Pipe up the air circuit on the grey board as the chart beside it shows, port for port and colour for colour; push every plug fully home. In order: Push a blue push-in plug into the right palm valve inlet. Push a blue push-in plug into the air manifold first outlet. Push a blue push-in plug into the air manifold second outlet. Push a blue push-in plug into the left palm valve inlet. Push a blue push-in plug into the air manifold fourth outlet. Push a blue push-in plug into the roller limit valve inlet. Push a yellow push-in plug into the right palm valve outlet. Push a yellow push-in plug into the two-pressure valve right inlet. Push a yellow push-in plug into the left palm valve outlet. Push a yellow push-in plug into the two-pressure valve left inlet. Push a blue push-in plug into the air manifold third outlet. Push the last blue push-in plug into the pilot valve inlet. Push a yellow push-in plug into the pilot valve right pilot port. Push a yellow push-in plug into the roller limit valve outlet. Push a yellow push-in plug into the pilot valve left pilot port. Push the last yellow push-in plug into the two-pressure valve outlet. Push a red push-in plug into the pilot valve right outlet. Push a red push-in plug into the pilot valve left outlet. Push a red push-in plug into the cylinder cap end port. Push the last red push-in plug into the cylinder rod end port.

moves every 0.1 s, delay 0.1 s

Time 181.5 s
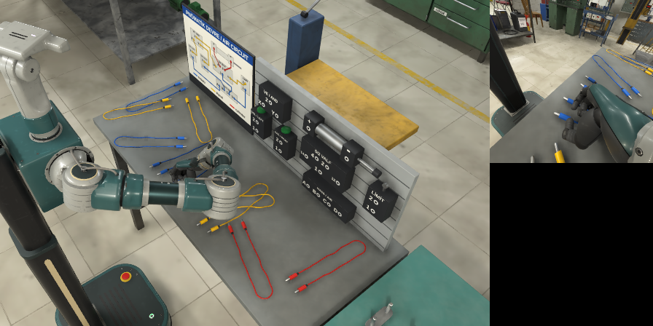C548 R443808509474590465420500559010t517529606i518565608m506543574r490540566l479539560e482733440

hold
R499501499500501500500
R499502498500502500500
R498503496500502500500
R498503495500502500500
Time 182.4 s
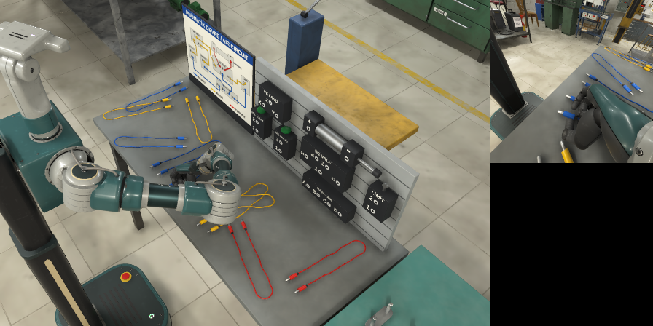C548 R443810506472590466422500563010t517529606i518565608m506543574r490540566l479539560e482734437

R500505499
R499505499
R499506499
R499506500
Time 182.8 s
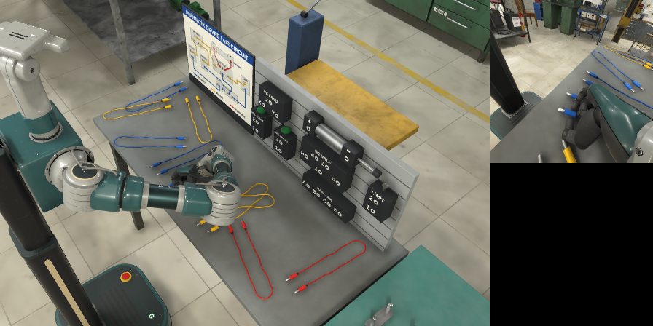C548 R443813506472590466423500564010t517529606i518565608m506543574r490540566l479539560e482735437

R499505500
R499505500
R499500500
hold
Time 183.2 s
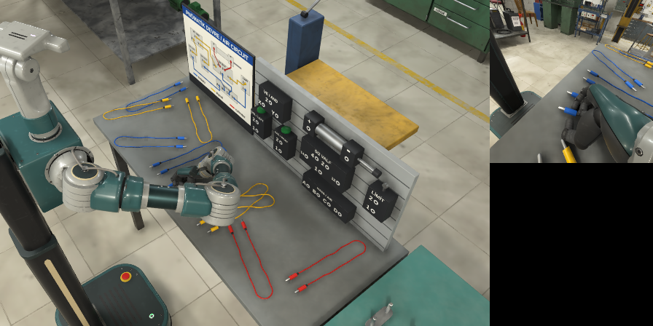C548 R443814506472590466423500564010t518529606i518564607m506543574r490540566l479539560e482736437

Ri500501501
hold
Rt499500501
hold
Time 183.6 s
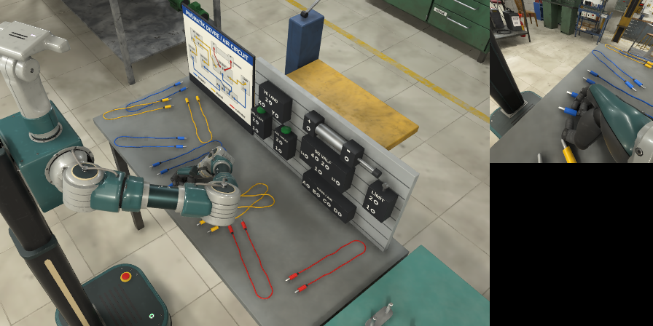C548 R443814506472590466423500564010t518529606i518565608m506543574r490540566l479539560e482736437

hold
hold
Rt500502500i500497500
R498502500t500505500i501495500
R498504500
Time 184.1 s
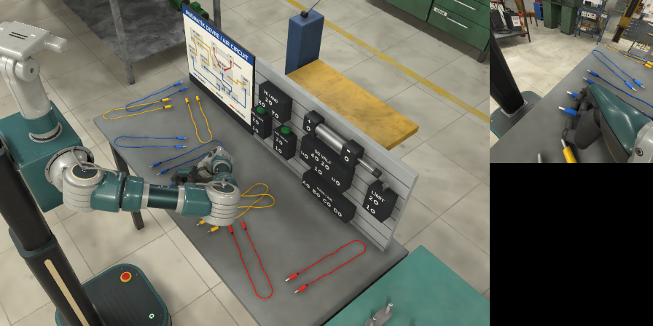C548 R443814506472590466423500564009t518530606i518564608m506543574r490540566l479539560e482736437

R498505499i500495500
R499505499i500495500
R499506499
Rt499498501i500500501
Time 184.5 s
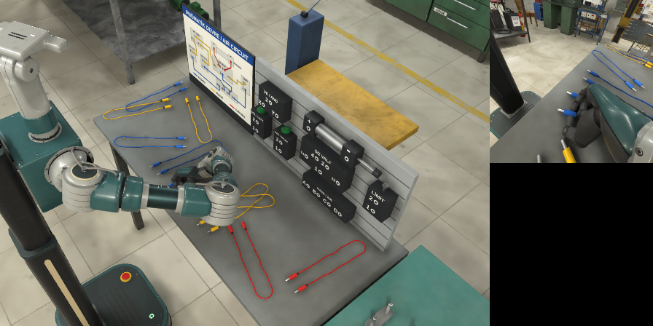C548 R443814506472590466423500564002t519534606i519558607m506543574r490540566l479539560e482736437

Rt499501499i500499499m500500499r500500499l500500499
Rt499504498i500496498m500500497r500500497l500500497
Rt499506498i501495498l501500497
R499505499m500500497r500500497
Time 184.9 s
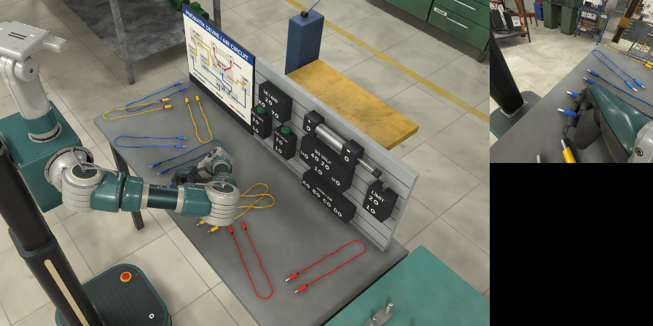C548 R443814506472590466423500564001t519535604i519557606m506543572r490540564l478539558e482737437

Ri501494499m500500497r500500497l501501498
Rt499505499m500500497l501500498
Rt499508497i501493498m500500497r500500497l500500498
R499504498t500514493i502487494m500500497r500500497l500500498
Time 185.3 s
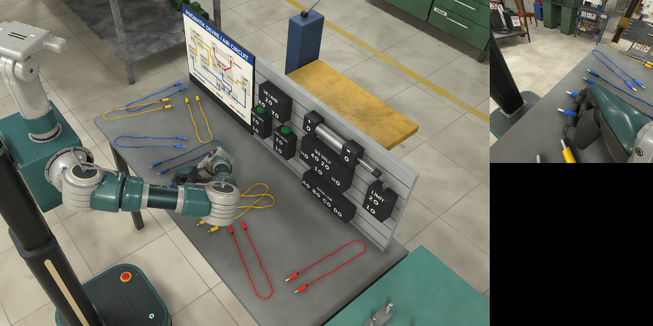C548 R443814506472590467423500564000t519535605i519557606m506544569r491540561l479540555e482737437

R499501498t501517490i503484491m500500497l500500498
R498494498t501518490i503483491m500500497r499501497l500501498
R498486497500499499500t501518490i503483490l500501498
R496474494499496498500t501517491i503485491m500501498
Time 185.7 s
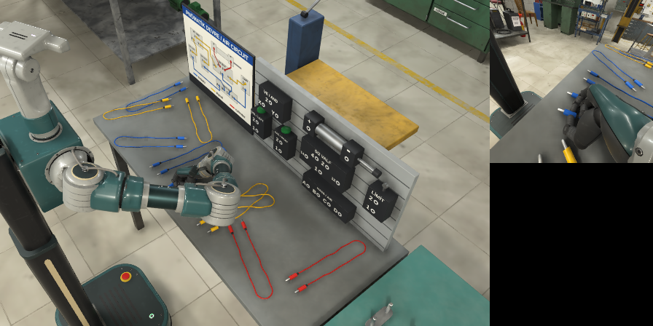C548 R443813506472590466423500564000t519535605i519556607m506544565r490541558l479540553e482736437

R493465488498493497500t500513493i502488493m500501498r500501498l500501498
R489459481497489495500t500509495i502491495
R487458475496486494500t500511494i501489494m500501499r500501499l500501499
R490463475495481493500t502514492i500488492r500502500
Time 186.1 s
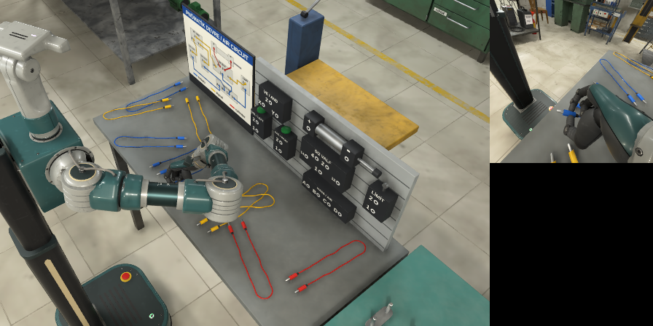C548 R440798499482590461416506554000t518535606i521556608m506545563r490542556l478542551e484727434

R495469478496477492500t502515491i500486491
R502478485497472492500t503517490i502484490
R508486492497469493500t503519488i504483488
R515494498498467493500
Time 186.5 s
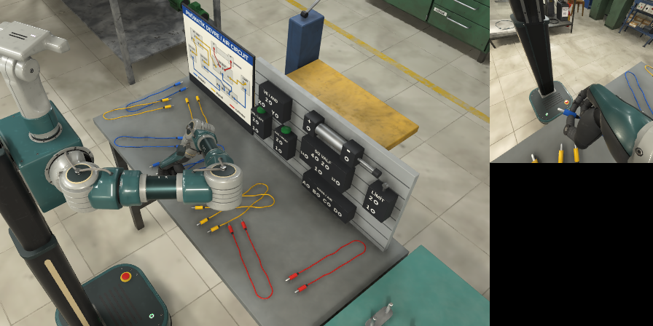C548 R441787491507589455404518521000t518536606i519556607m506545562r490543556l478542550e485717436

R520498502499466493500
R522500503500465494500i504483489
R522500503501465494500
R522500503503465494500e497488513
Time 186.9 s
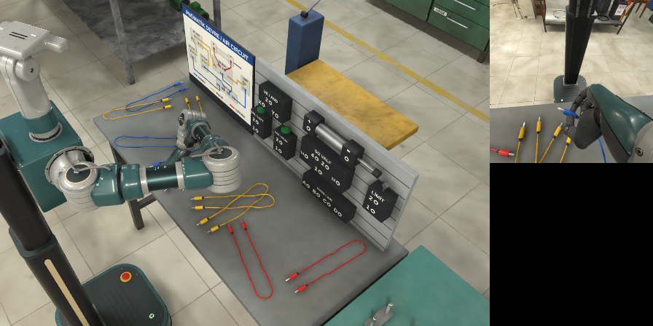C548 R451786492536587465408527473000t519536606i519556607m506545562r490543556l478542550e483714447

R523500504503465494500
R526499506503465495500t502516490i504485490
R529499508503465496500t502517489i504484489
R532500511504465497500t502517490
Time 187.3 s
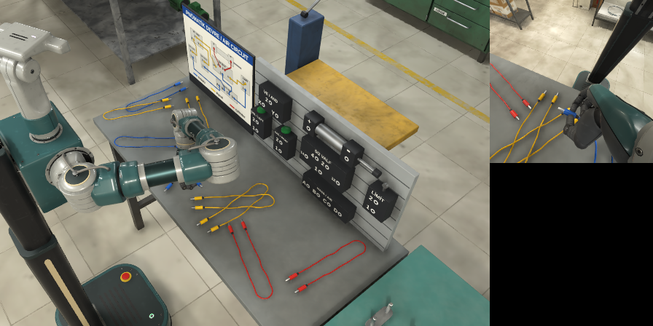C548 R463786495553585492434535433000t519536606i519556607m506545562r490543556l478542550e483709451

R534500513504464497500
R536499515504464498500t502518489i504483489
R536499516504465499500
R537499517504465499500i504483488e502492481
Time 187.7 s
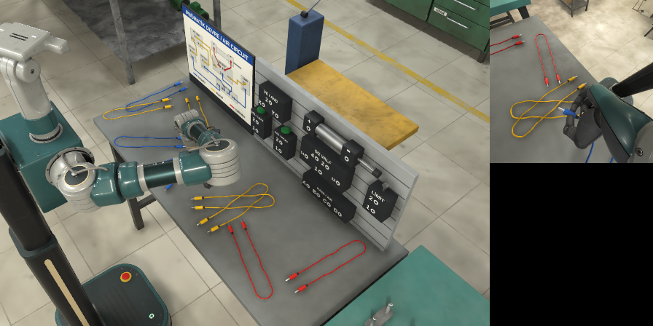C548 R480786503549582528482542411000t519536606i519556608m506545562r490543556l478542550e483706445

R538499517504465499500e502492478
R539499517504464500500
R539499517504465500500
R538500517504468500500
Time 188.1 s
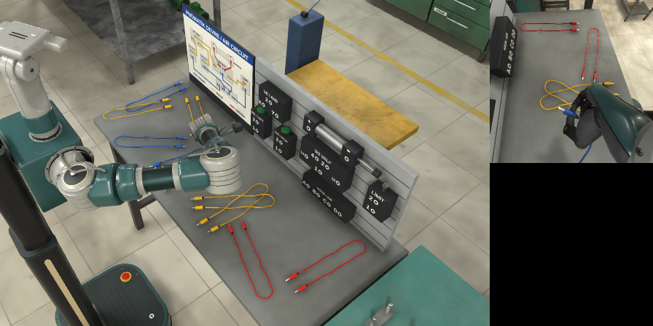C548 R493786510531581550522546414000t519536606i519556607m506545562r490543556l478542550e484704438

R537501518503472501500
R534503520502478501500
R531504520502484501500
R525506518501491500500
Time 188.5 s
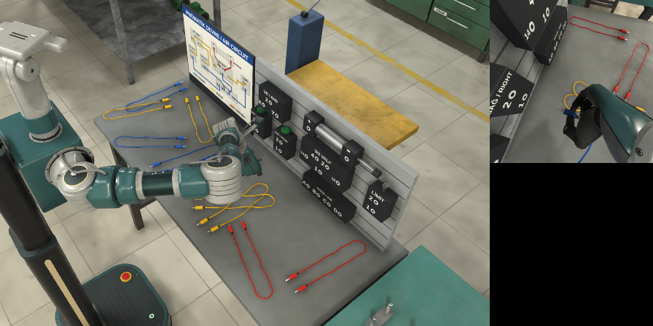C548 R510787519507579561552549430000t519536606i519556607m506545562r490543556l478542550e484706433

R520506515501497500500e500505515
R513504512
R507502507t501514492i503486491
R502501503t500510495i502490494m500500499r499500499
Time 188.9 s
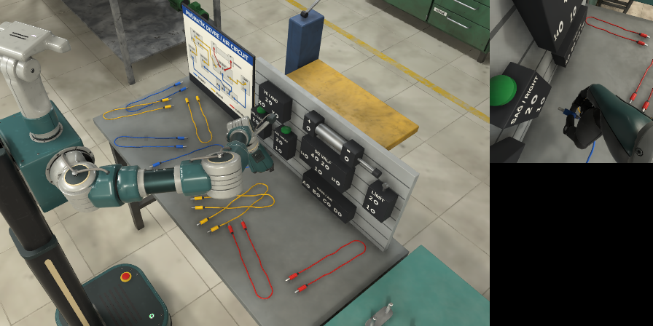C548 R516789524505579561554550432000t519536606i519556608m506545562r490543556l478542550e484708438

Rt500508496i501492495
Rm501500500
Ri502492495m500500501
R499499501
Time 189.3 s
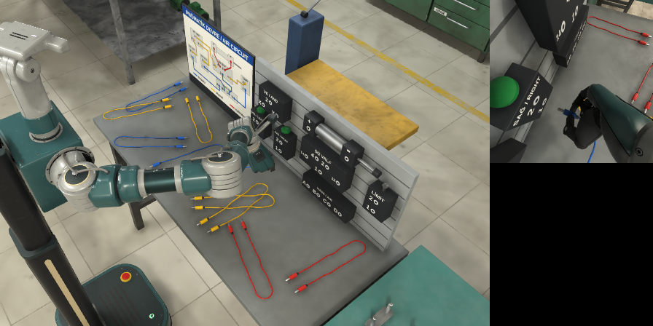C548 R516789524505579562554550432000t518536606i519556608m507545562r489543555l478542550e484708438

R503499502499499501500
R507498504497498503500
R511497507496498505500
R512496509496497506500
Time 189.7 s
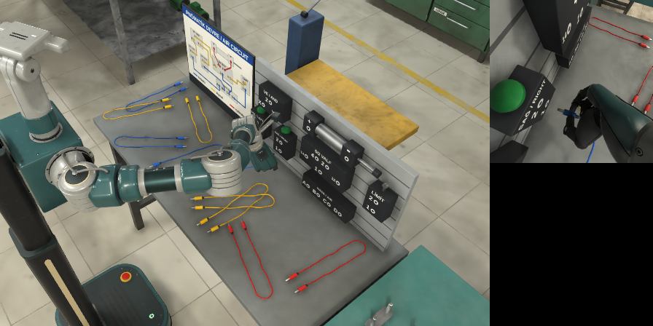C548 R519789526501581559553550431000t518535606i519556608m506545562r489543555l478542550e484709441

R510497507497498504500
R507498505498499502500
R504499503
R502499503
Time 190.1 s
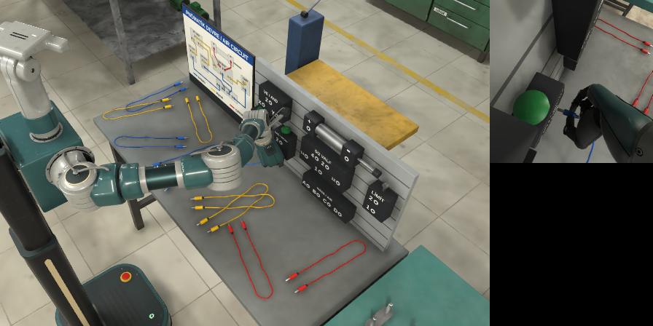C548 R523788528496583556552550431000t518535606i519556608m506545562r489543555l478542550e484710445

hold
hold
R499499500t501508496
hold
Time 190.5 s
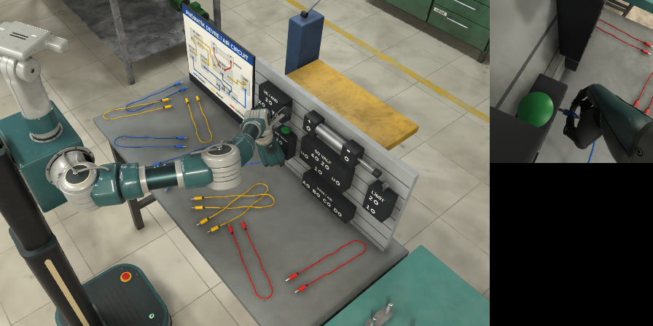C548 R523788528496583556552550431000t518536606i519556608m506545562r489543555l478542550e484710446

hold
R499499501
R500499501
hold
Rt501510495i501490494
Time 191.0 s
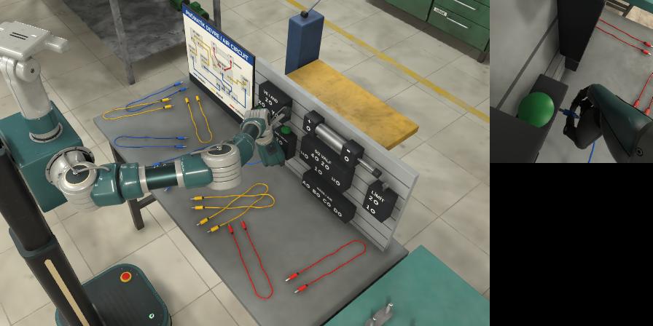C548 R524788529496583556552550431000t518536606i519556608m506545562r489543555l478542550e483710446

Rt502512494i502488493
Rt502511494i502489493
Rt502509495i502491495
Rt502514493i503487492
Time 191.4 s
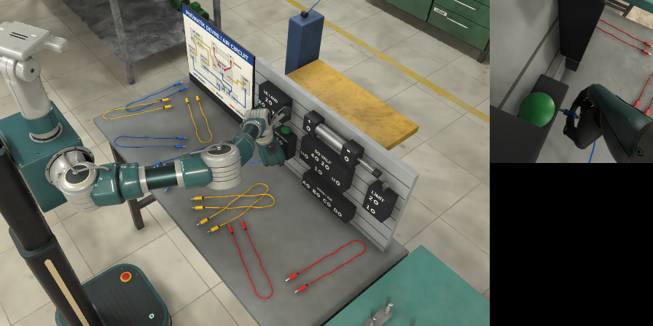C548 R524788529496583556553550431000t519536606i519556607m506545562r489543555l478542550e483710446

R500499500t502517490i503484489
Rt502520488i504482487
R501499501t503522486i505480485
R501499502t503523485i505479484
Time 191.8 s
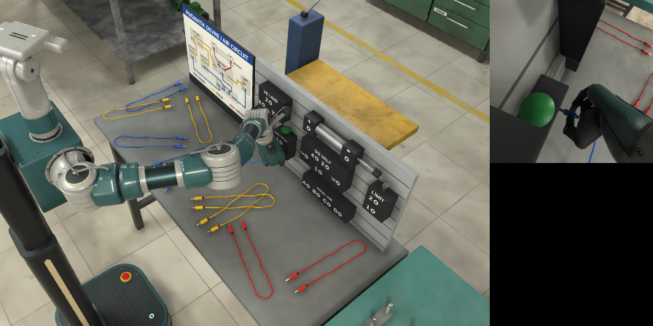C548 R524788529496583556553550431000t519536606i519556608m506545562r489543555l478542550e483710446

R501499502
R502499503500502500500
R504498504500503500500
R504499504500504500500
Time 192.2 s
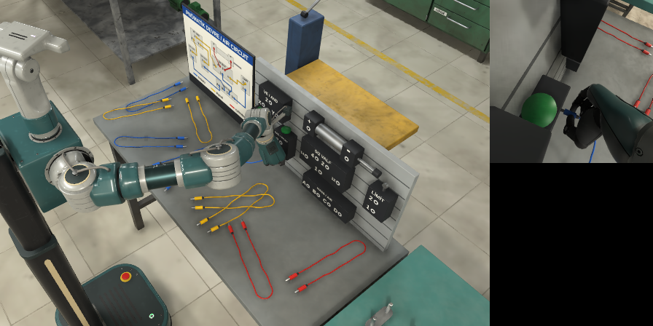C548 R524788529496582556552550431000t518536606i519556608m506545562r489543555l478542550e483710447

R505498505500504500500
R507498506500504500500
R508499507
R508499508
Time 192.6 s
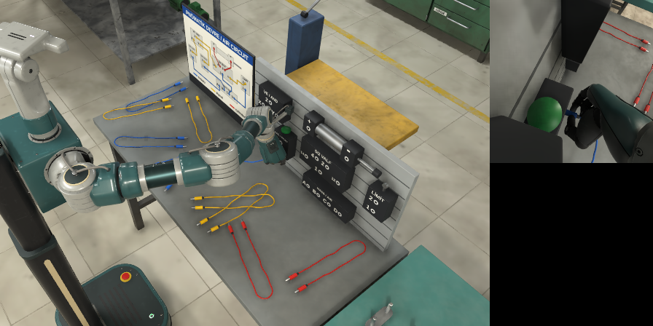C548 R526788530499583556548550428000t516536606i518557608m506545562r489543555l478542550e483711450

R507498506
R507498506
hold
hold
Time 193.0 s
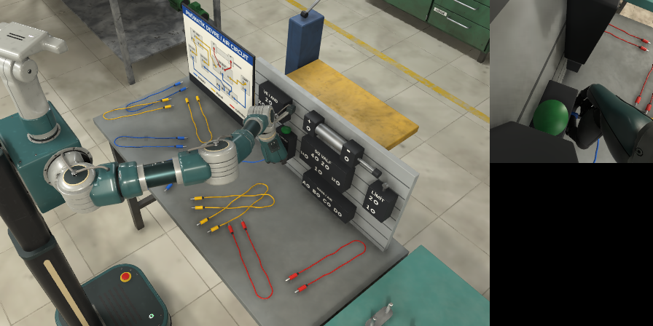C548 R527788531499583556547550427000t515537605i519557608m506545562r489543555l478542550e482712452

R502499502t505519488i504481487
R499499500t503508496i502491496
R498499499500500500500t500499500i500499500
Rt500499500i500501500
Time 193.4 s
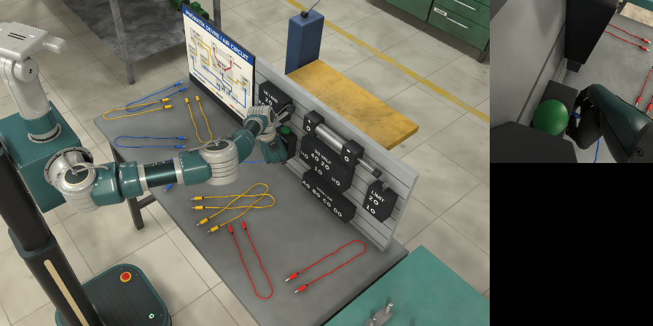C548 R527788531500583556547550427000t515537605i519557608m506545562r489543555l478542550e483711451

R498498500t500499500i499502500
R497497498t500498500i499502500
R495495494t500495501i499504499m500500501r500500501
R492491490t501492501i499507499m500499505r500499502l500499501
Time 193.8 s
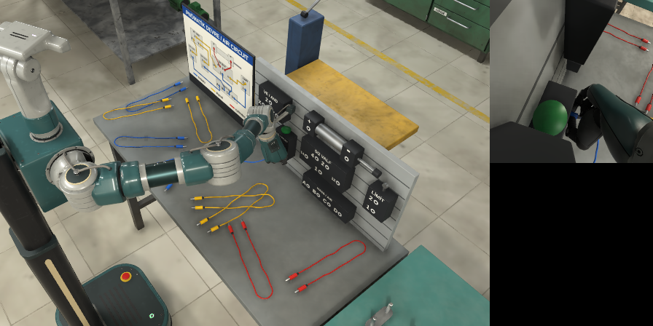C548 R527788531500583556547550427003t514534606i518559608m506545562r489543555l478542550e483711450

R489487484t502496501i499505500m500499506r501498506l501498505
R484486479t503499500m500500506r501497505l501497505
R478486476500504500500m500500506r500499506l501499506
R472487475499509500500m500499505r500499505e500485476
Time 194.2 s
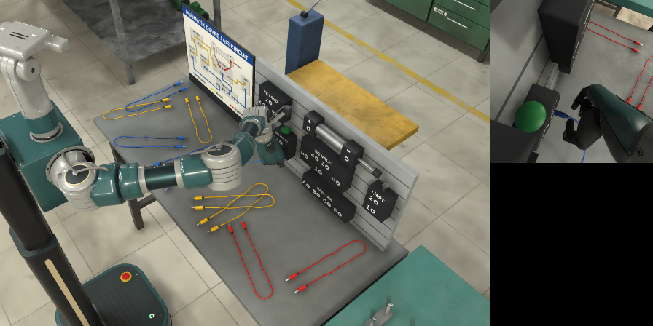C548 R523783525500583556547550427011t516529607i517565608m506544568r490541560l478540554e484707442

R467490477499515499500m500500502r500501503l500500503e499485484
R463494481498522499500m500500502r500500502
R460500485497529499500l500500501
R457503489497534499500
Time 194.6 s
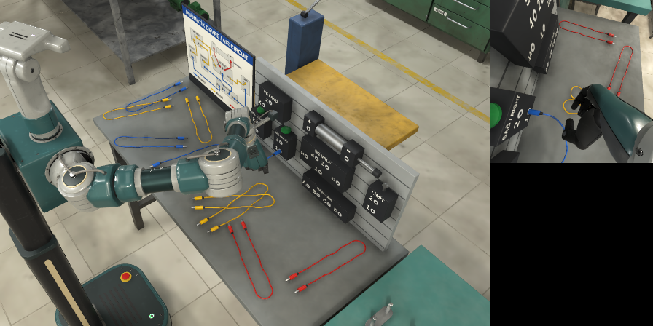C548 R510779514513583554532548418010t517529606i517565608m506544573r490541565l478539559e484701434

R456504491497537499500
R457504492496537499500
R458504492496537500500e497501527
R458505491496537500500
